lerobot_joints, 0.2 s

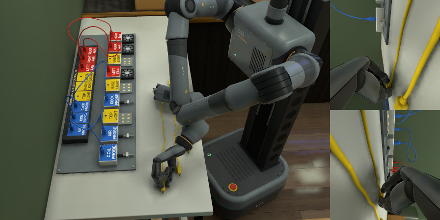R joints 117 16 -128 93 -85 101 -79, 429 -146 17, -33 -73 -59, 83 -53 19, 5, tips 17 35 123, 25 61 126, 6 53 124, -13 40 67. L joints 113 48 -131 107 -149 67 -103, 624 238 17, 40 68 -61, -91 37 -18, 6, tips 16 -34 124, 25 -59 125, 6 -54 125, -13 -40 66. Torso joints 562. Base. Camera 896 770 1040, -31 -60 -74, -89 46 0
{"right_j1.pos": 117.2, "right_j2.pos": 16.4, "right_j3.pos": -127.9, "right_j4.pos": 93.0, "right_j5.pos": -84.7, "right_j6.pos": 101.2, "right_j7.pos": -78.5, "right_grip.pos": 5, "right_thumb_x.pos": 16.7, "right_thumb_y.pos": 35.2, "right_thumb_z.pos": 123.2, "right_index_x.pos": 24.7, "right_index_y.pos": 60.7, "right_index_z.pos": 126.3, "right_middle_x.pos": 5.6, "right_middle_y.pos": 53.2, "right_middle_z.pos": 123.9, "right_ring_x.pos": -13.1, "right_ring_y.pos": 40.1, "right_ring_z.pos": 66.7, "left_j1.pos": 112.6, "left_j2.pos": 47.7, "left_j3.pos": -130.8, "left_j4.pos": 106.9, "left_j5.pos": -148.8, "left_j6.pos": 66.9, "left_j7.pos": -102.6, "left_grip.pos": 6, "left_thumb_x.pos": 16.2, "left_thumb_y.pos": -34.0, "left_thumb_z.pos": 123.7, "left_index_x.pos": 24.5, "left_index_y.pos": -58.9, "left_index_z.pos": 125.4, "left_middle_x.pos": 5.6, "left_middle_y.pos": -54.0, "left_middle_z.pos": 124.5, "left_ring_x.pos": -13.1, "left_ring_y.pos": -40.3, "left_ring_z.pos": 66.2, "t1.pos": 562.0, "forward.pos": 0.0, "left.pos": 0.0, "turn_left.pos": 0.0}

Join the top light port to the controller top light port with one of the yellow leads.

{"right_j1.pos": 116.9, "right_j2.pos": 16.5, "right_j3.pos": -127.9, "right_j4.pos": 93.0, "right_j5.pos": -84.5, "right_j6.pos": 100.8, "right_j7.pos": -78.7, "right_grip.pos": 0, "right_thumb_x.pos": 17.6, "right_thumb_y.pos": 43.9, "right_thumb_z.pos": 120.8, "right_index_x.pos": 23.7, "right_index_y.pos": 50.4, "right_index_z.pos": 122.7, "right_middle_x.pos": 5.6, "right_middle_y.pos": 51.0, "right_middle_z.pos": 122.4, "right_ring_x.pos": -13.1, "right_ring_y.pos": 40.1, "right_ring_z.pos": 63.9, "left_j1.pos": 112.6, "left_j2.pos": 47.7, "left_j3.pos": -130.8, "left_j4.pos": 106.7, "left_j5.pos": -148.6, "left_j6.pos": 66.7, "left_j7.pos": -102.8, "left_grip.pos": 0, "left_thumb_x.pos": 18.2, "left_thumb_y.pos": -46.0, "left_thumb_z.pos": 120.7, "left_index_x.pos": 23.5, "left_index_y.pos": -50.9, "left_index_z.pos": 123.4, "left_middle_x.pos": 5.6, "left_middle_y.pos": -51.7, "left_middle_z.pos": 122.8, "left_ring_x.pos": -13.1, "left_ring_y.pos": -40.2, "left_ring_z.pos": 63.3, "t1.pos": 561.6, "forward.pos": -0.1, "left.pos": 0.0, "turn_left.pos": 0.0}
